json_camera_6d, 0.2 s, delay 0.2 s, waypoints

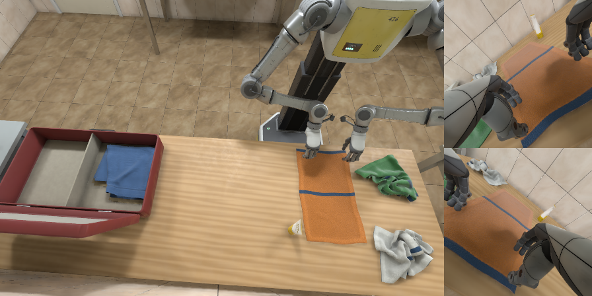R 459 14 1182, -2 46 89, -7 89 -46, 45, tips 14 21 135, 25 82 136, 7 81 136, -11 82 132. L 652 28 1182, -1 46 89, 7 -88 46, 45, tips 14 -21 134, 25 -81 135, 7 -81 135, -11 -82 131. Base. Camera 1117, 1 -45 -89
{"right": {"position": [0.459, 0.014, 1.182], "rotation": [0.998, 0.066, -0.015, -0.065, 0.885, -0.460], "gripper": 0.045, "thumb": [0.014, 0.021, 0.135], "index": [0.025, 0.082, 0.136], "middle": [0.007, 0.081, 0.136], "ring": [-0.011, 0.082, 0.132]}, "left": {"position": [0.652, 0.028, 1.182], "rotation": [-0.998, -0.063, 0.021, 0.066, -0.883, 0.464], "gripper": 0.045, "thumb": [0.014, -0.021, 0.134], "index": [0.025, -0.081, 0.135], "middle": [0.007, -0.081, 0.135], "ring": [-0.011, -0.082, 0.131]}, "base": [0.000, 0.000, 0.000]}

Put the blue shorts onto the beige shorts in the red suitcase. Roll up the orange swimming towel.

{"right": {"position": [0.456, 0.024, 1.203], "rotation": [0.998, 0.060, -0.023, -0.064, 0.889, -0.454], "gripper": 0.045, "thumb": [0.014, 0.021, 0.135], "index": [0.025, 0.081, 0.136], "middle": [0.007, 0.081, 0.136], "ring": [-0.011, 0.082, 0.132]}, "left": {"position": [0.652, 0.037, 1.200], "rotation": [-0.998, -0.054, 0.018, 0.056, -0.888, 0.456], "gripper": 0.044, "thumb": [0.013, -0.020, 0.134], "index": [0.025, -0.081, 0.135], "middle": [0.006, -0.081, 0.135], "ring": [-0.011, -0.082, 0.131]}, "base": [0.000, 0.000, 0.000]}
